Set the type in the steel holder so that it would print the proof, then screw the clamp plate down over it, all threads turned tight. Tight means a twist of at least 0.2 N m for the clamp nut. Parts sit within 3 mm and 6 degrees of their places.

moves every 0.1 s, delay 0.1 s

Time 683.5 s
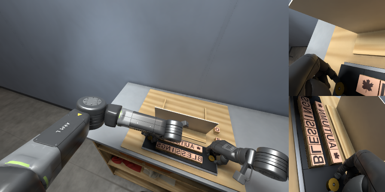C543 R578646302500600500453500588013t514528624i515568626m506544574r490540565l479539559e637558232 L507646327482598490548500412012t515472625i515432626m506457574r490460566l479461560e451580316 E507542

R499501499500525500500t501507499i501491498m500500497r500500498l500500498 L499500498500526500500t500499499i500504499
R499501499500535499500t502511497i502489497r500500497 L499499498500535500500t500499500
R499500499500541499500m500500497r500500497l501500497e497515516 L500499498500541500500t500498499
R499500500500548500500t503511497i501490497m500500497r500500497 L500499498500547500500t500494499i501507498m500500498r500500499l500500499
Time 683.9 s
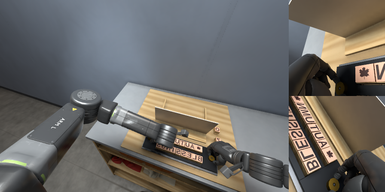C543 R579646302500600500487500599010t513530624i516566625m506544572r490540563l479539557e637560233 L507646327479598497513500401011t515471624i515434625m506457574r490460566l479461560e447575318 E507542

R499500500500554500500m500500497r500500497l501500498 L499499497500553500500t500490497i501511497m501500497r500500497l500500497
R499500500500558499500m500500497r500500497l500500498 L498499497499556499500t500490498i502512497m501500497l501500497
R498500500500558499500t505511498m500500497r500500497l500500498e478529555 L497499498499557499500m500500497r500500497e457473499
R498500500500558499500e475525554 L496499499500557499500t497491497m500500497r500500497l501499497
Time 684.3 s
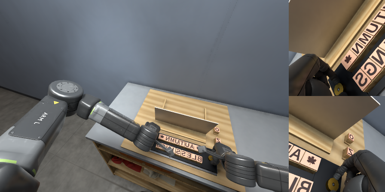C543 R579646302499600500558500581009t511530623i516564624m506544568r490540560l479539555e633571247 L507646326483598512441499419008t519469624i515435625m507457571r490460563l479461557e433567319 E507542

R499500500499558499500t507510498i500492498m500500497r500501498l500501498 L496500499500556500500t495492497m500500497
R499500499499556499500 L495500501500555500500t494494498i501508497m500500497r500500497l500500498e488463497
R498500500500552499500t510510497m500500497r500501498l500501498e479515528 L496500502499551500500t493497499i501507498m500500497r500499497l500500498e505459499
R498499502500536499500e486503522 L497499504500535499500t493497499i501507498m500500497l500500498e512469501
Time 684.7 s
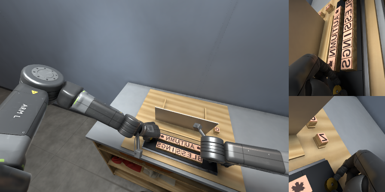C543 R579646301500600500600500507006t510532623i516562624m506544564r490541557l479540552e622581267 L507646325497598520400498495001t519464622i516440624m507457567r490460559l479460554e424549318 E507542

R498499504500517500500 L499498507t494497499i501505499m500500497r500499498l500499498e510483501
Rt510507499m500501499r499501499l500501499 Lt493501500i499500500m500499498r500499498e503494500
Lr500499499l500499499
L499499506500499500500t494503501i500498501m500499500
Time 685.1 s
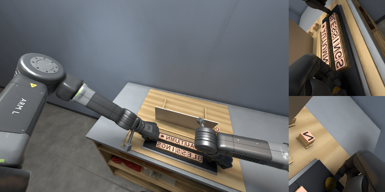C543 R579646301500600499600500492004t510534623i516561624m506544563r490542556l478541551e620581270 L507645325502598521400500508001t519464622i516441624m507456564r490459557l478459552e426545318 E507542

Rt509505499i500497500r500502500 Lt494504501i500497501m500500502r500500502l500500501
Rt509503499i500498500 Lt495504501i500497501m500500503r500500503l501501502
Rt505502500i500499500r500501500 L500500506t497502500i499499500m500500502r500500501
Rt501501500i500500499r500499500 Lt500499500i500502500m500500499r500500499l500500499
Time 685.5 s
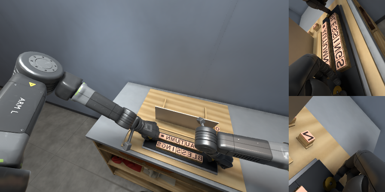C543 R579645300500600499600500492005t511533623i515562624m506545562r490543556l478542551e620581270 L507645325502598521400500508005t519467623i516438625m507456566r490458559l479460553e426544318 E507542

R499496505t501500500e499495502 L500498505t500499500i500501500m500500498
R499491505t501499500i500501500e500490504 L500493505t499501500i500500499m500500498r500500498
R499486504t502500500e501486505 L500488504t498500500
R499484502t502500500e502485505 L499485502t498501500i500499500
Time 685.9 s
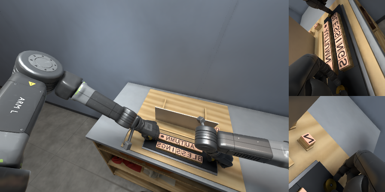C543 R579644301500600500600500492007t510532623i515563624m506545562r490542556l478542551e620580270 L507644326502598521400500508005t519467623i516439624m507456564r490458557l478459552e426543318 E507542

R499485500t502492501i500507501m500500503r500498502l500500502e501486505 L499485499t498508501i500493501m500500502r500500503l501501503
R499491498t503489501i500509501m500499504r500499504l500499503 L500491498t498512501i500490501m500503504r500501504l500501503
R499496498t503490501m500498508l501498506 Lt497510501i499491501m500501507
Rm500499508r500499506l500499504 Lt498506500m499500506r500501505l500500502
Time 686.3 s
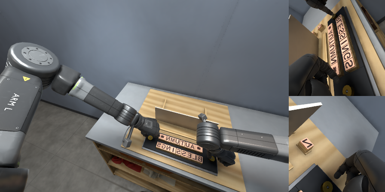C543 R579640301500600500600500492018t513524624i515570625m506544566r490541559l478541553e621575271 L507640326501598521400500507016t517475624i516430625m507458567r490459560l478460554e426538317 E507542

Rm500500506r500499505l500500503 L499499500m499499505
Rt501499500i500501500m500501504r500500504l500500502 Lm500499503r500500504l501500502
Rr500500502
Rr500500502l500500501 Ll500500502
R498498499l500500501 L498499499m500500501
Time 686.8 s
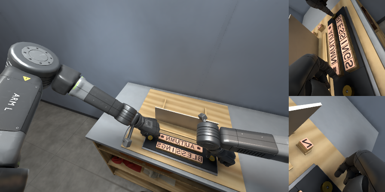C543 R579640301500600500600500492023t515521624i515573625m506544574r490540565l478540558e621575271 L507639326501598521400500507022t516479624i515427626m507456573r490460565l479460557e427538317 E507542

Ll500500502
hold
hold
Rt500499500i499501500
Rt500494501i499508501
